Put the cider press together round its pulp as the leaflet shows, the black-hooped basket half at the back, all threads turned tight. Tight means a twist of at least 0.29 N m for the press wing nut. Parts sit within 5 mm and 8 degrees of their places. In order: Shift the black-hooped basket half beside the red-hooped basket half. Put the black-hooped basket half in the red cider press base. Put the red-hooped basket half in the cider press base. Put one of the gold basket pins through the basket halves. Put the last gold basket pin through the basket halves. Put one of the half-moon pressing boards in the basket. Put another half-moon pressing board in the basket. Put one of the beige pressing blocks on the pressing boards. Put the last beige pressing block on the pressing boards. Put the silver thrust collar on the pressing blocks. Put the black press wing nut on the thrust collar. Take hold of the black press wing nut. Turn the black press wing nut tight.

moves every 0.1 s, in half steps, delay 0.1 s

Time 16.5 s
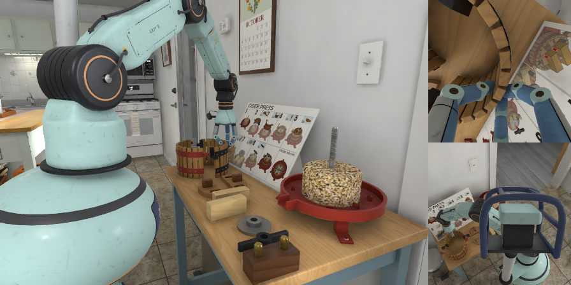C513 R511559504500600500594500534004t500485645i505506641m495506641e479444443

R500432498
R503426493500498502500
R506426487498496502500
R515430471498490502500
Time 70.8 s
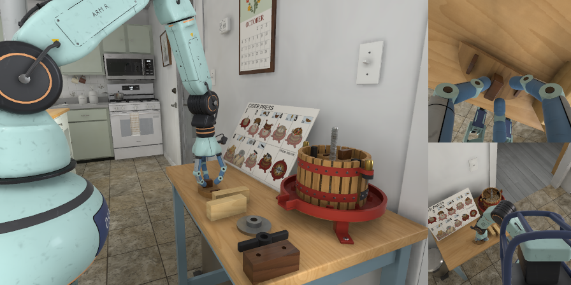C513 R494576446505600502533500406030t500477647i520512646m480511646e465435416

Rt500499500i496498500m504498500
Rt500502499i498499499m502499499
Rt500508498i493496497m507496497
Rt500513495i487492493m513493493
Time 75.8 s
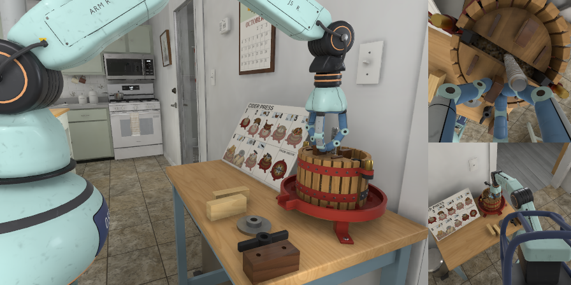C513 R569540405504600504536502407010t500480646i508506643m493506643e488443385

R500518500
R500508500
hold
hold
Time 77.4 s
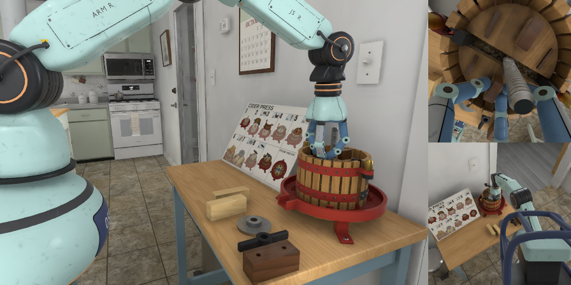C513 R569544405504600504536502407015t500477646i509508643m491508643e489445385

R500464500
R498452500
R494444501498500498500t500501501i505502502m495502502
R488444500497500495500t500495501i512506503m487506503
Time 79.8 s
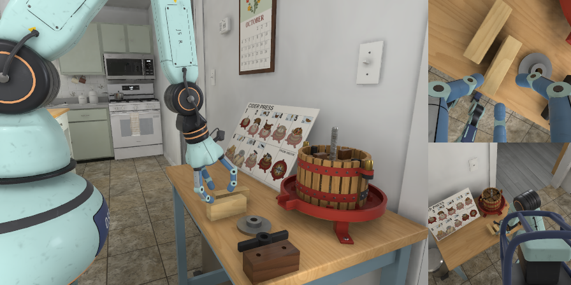C513 R501566404529595514544500410051t500466647i529517646m471517646e466421388

R500500500
hold
R500502500
R502510500
R506522501
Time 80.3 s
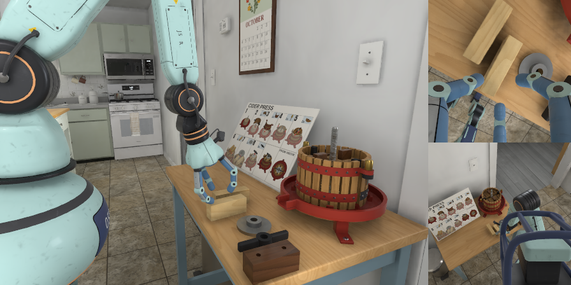C513 R501567404529595514544500410051t500466647i529517646m471517646e467422389

R511536504
R513542506t500505500i496497500m504497500
R509534506
R505518503t500505500
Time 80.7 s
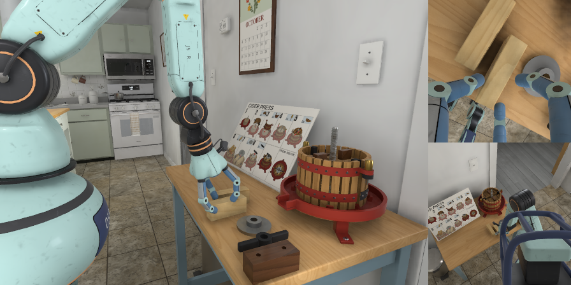C513 R503574405529595514544500410047t500469647i527516646m472516646e473428391

R502508502t500499500i496498500m504498500
Rt500504498i495497498m505497498
Rt500513495i485491493m515491493
Rt500521492i478487488m523486488
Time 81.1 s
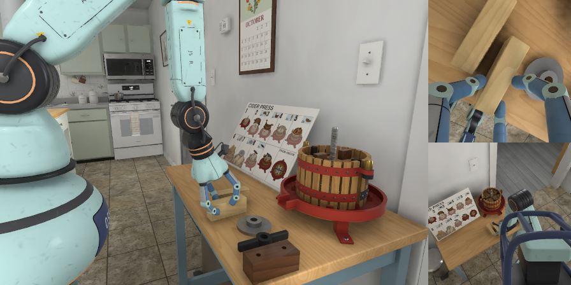C513 R504576405529595514544500410039t500471646i523514646m477514646e475430392

Rt500522491i479486488m521486488
Rt500524490i486486492m514486492
Rt500523491i489487493m512487492
Rm509487493
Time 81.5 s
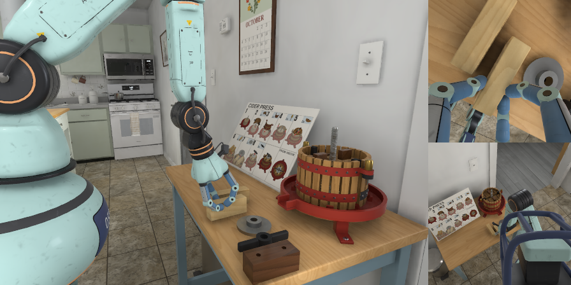C513 R504576405529595514544500410023t500472646i509512641m491512641e475430392

hold
hold
R500496500
R500490500
R500480500t500523490i493486493m508486493
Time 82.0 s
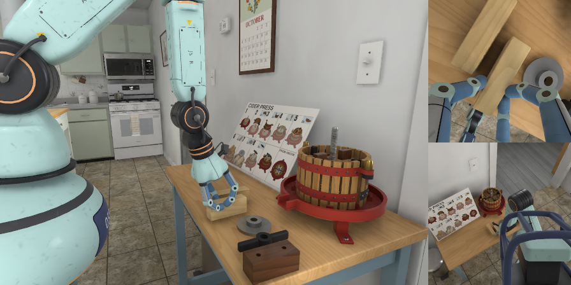C513 R504576405529595514544500410022t500472646i508512641m491512641e475430392

R500468500
R504452497
R509438496
R521430494498502498500i494485493m507485493
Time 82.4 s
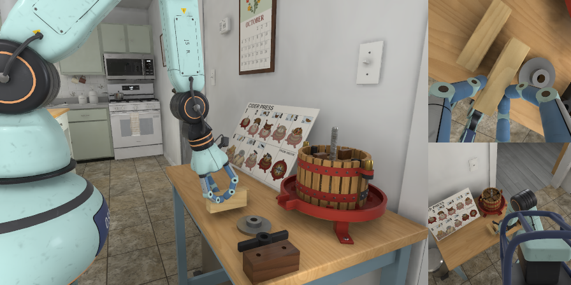C513 R504569405529595514544500410022t500472646i508512641m492512641e470424390

R533424491496504499500
R546420487496504499500
R558416482496504499500
R561416480496504499500
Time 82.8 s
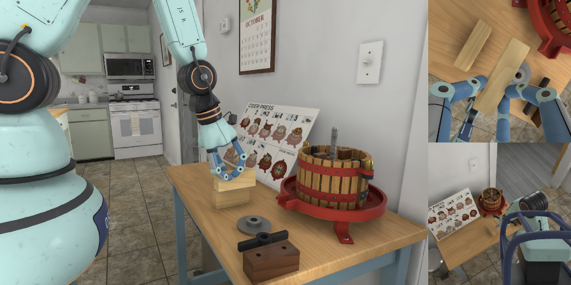C513 R511552403531595511542497409022t500472646i508512641m492512641e457414383

R565416479498504498500i494484493m506484493
R569426480498504498500
R574442481498504498500i491488492m509488492
R588458483498504500500
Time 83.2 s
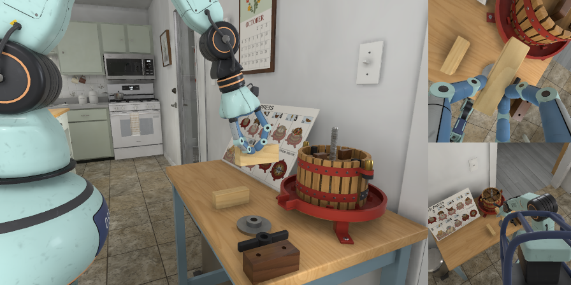C513 R524535398531595508539495408022t500472646i508512641m492512641e450410378

R597474483498504500500
R602484482500504500500
R600490482502504500500
R592496490
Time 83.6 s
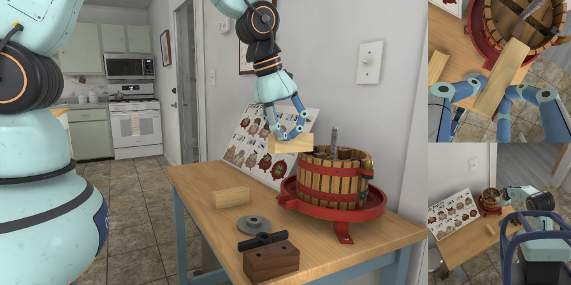C513 R544528394531595507537495407022t500472646i507512641m493512641e459414377

R587500499502502500500
R578504511504500499500
R567506517506498499500
R555508520506498499500i492486493m508486493
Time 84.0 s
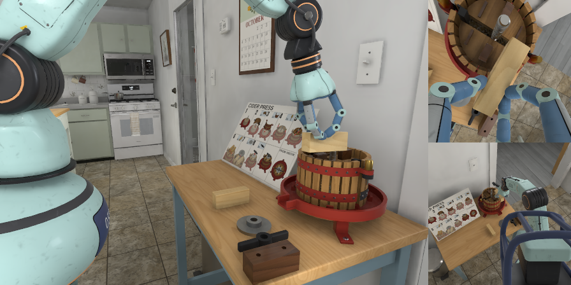C513 R563528394530595508535497407022t500472646i507512641m493512641e471423377

R545508520506498499500
R531506514
R518502509
R509500504
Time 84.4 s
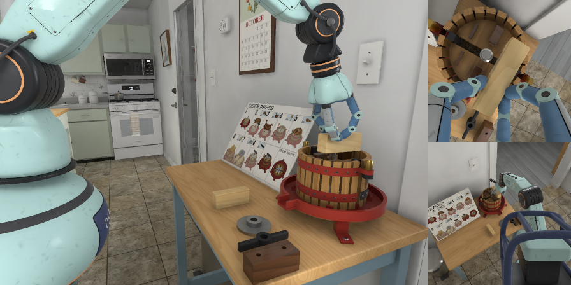C513 R573530398530595512537500407022t500472646i507512641m493512641e479430378

hold
hold
hold
R503502504504500497500
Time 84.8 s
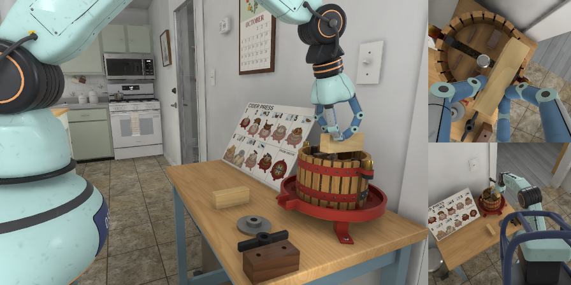C513 R574530398530595512537500407022t500472646i507512641m493512641e479430379

R504508507507500495500
R504514509509498494500
R504518509509498496500
R504524507505498497500
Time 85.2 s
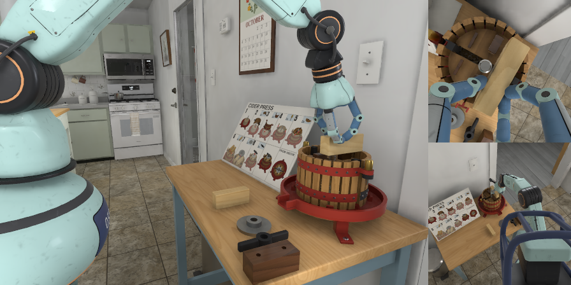C513 R575532400533593517538503407022t500472646i507512641m493512641e480431378

R501526504
R498524502
R498522500
R500516500
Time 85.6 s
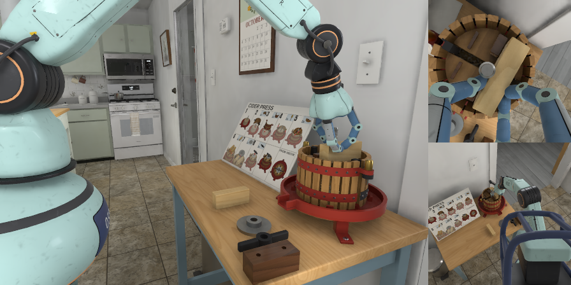C513 R575537401534592518538504408022t500472646i507512641m493512641e481433378

R500510500i493486493m507486493
R500504500
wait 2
Rt500512496i496494497m504494497
R500498500t500500501i499500500m501500500
Rt500498500i502501500m498501500
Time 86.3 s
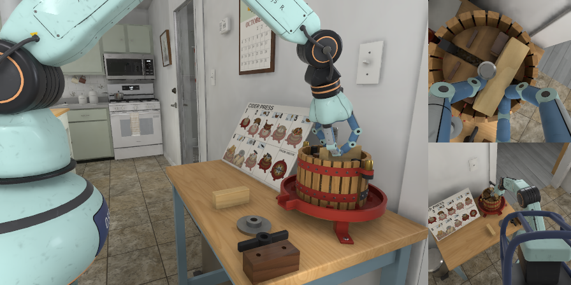C513 R575539401534592519538505408022t500472646i507512641m493512641e482434379

Rt500496499i504502500m496502500
R504498499t500495499i511503502m489503502
R506498499t500495499i516505504m485503504
Rt500499500i514502504m486502504
